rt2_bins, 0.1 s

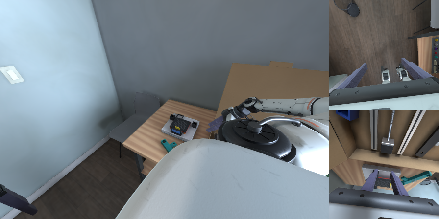R 118 -659 106, 57 1 -82, -2 100 -1, 47. L 479 95 192, 0 0 -100, 0 -100 0, 128. Base. Head -60 34. Camera 114 -77 591, 41 -72 -57, -87 -50 0

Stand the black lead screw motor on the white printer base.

0 113 126 124 129 127 128 162 128 128 128 128 128 128 0 128 128 128 128 128
